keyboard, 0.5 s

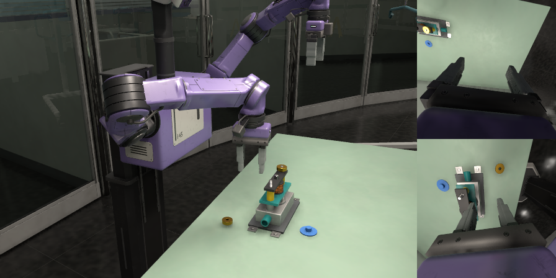R 106 453 1001, 0 100 0, -96 0 29, 46. L 343 216 1314, 0 100 0, 47 0 88, 94. Base. Camera 609, -1 35 94, 100 3 0

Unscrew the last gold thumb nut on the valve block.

R> d66 f23 w39 e21
